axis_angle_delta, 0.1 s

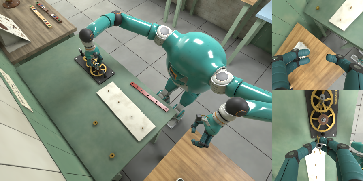R 540 -364 158, 0 1 -100, -100 -7 -1, 8, tips 0 -12 145, 12 12 146, -12 13 147. L 433 339 232, 53 -8 -84, -67 -66 -35, 38, tips 0 28 130, 12 -27 130, -12 -27 130. Base. Camera 744 322 956, -31 -40 -86, -79 62 0

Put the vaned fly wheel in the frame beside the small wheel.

right position: -0.2 -5.4 0.0; rotation: -0.56 0.44 0.71 0.7; gripper: 0.0; thumb: 0.0 0.8 -0.3; index: 0.0 -0.7 -0.3; middle: 0.0 -0.9 -0.3
left position: 0.0 0.0 0.0; rotation: 0.48 0.77 0.41 0.1; gripper: 3.8; thumb: 0.0 0.0 0.0; index: 0.0 0.0 0.0; middle: 0.0 0.0 0.0
base: 0.0 0.0 0.0
